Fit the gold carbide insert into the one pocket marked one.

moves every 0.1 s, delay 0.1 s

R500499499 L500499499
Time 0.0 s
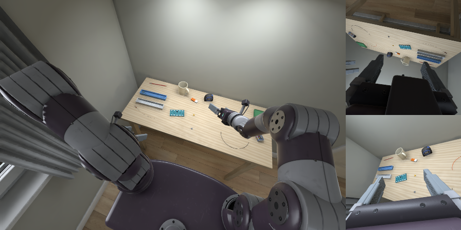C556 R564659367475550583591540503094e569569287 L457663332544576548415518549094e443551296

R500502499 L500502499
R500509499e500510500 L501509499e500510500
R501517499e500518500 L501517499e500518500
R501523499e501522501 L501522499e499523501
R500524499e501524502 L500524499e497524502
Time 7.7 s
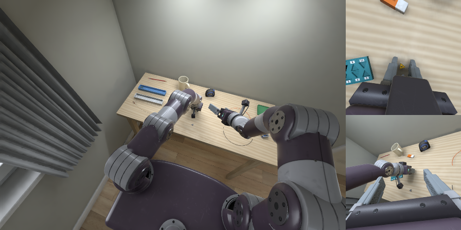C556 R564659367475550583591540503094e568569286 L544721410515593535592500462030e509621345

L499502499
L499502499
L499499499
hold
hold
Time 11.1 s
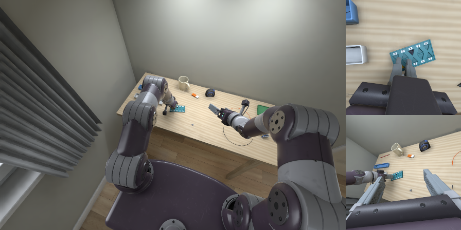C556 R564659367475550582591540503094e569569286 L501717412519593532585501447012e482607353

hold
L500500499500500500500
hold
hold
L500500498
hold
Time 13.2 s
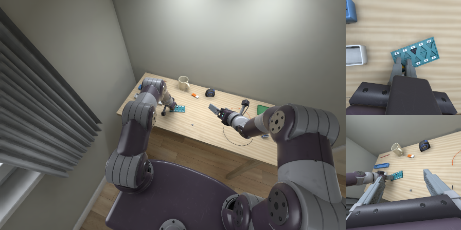C556 R564659367475551583591540503094e568569286 L500719411520593532584500446011e481609353

L501501500
L500500500
hold
hold
L499495498500495500500
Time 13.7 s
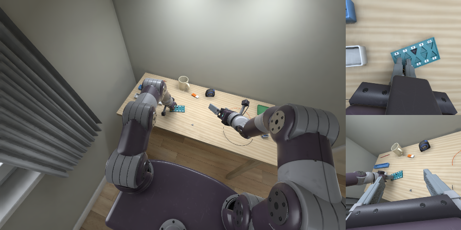C556 R564659367475550583591540503094e568569287 L500719412520593532584500446009e481610353

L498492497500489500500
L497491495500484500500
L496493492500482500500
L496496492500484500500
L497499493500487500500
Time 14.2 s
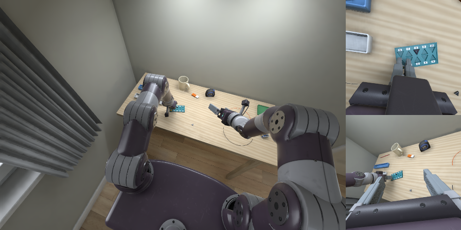C556 R564659367475550583591540503094e568569287 L499716410511593536596499471009e484603353

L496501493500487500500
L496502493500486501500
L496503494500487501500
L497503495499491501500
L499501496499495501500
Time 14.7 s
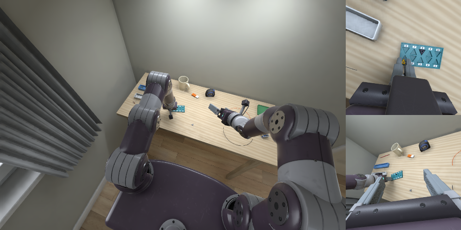C556 R564659367475551583591540503094e568569286 L497718408503592538600499494009e487603354

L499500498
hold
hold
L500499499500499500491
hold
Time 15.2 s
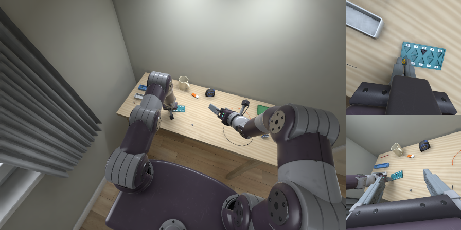C556 R564659367475551583591540503094e568569286 L497718408502593538600500496009e488603354

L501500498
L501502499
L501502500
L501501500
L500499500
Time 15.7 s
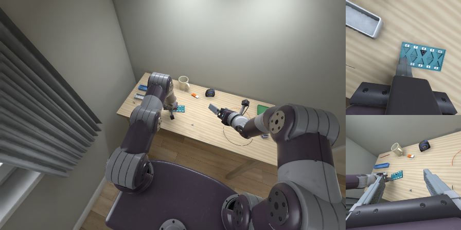C556 R564659367475551583591540503094e568569286 L498719408502593538600500496000e488604354

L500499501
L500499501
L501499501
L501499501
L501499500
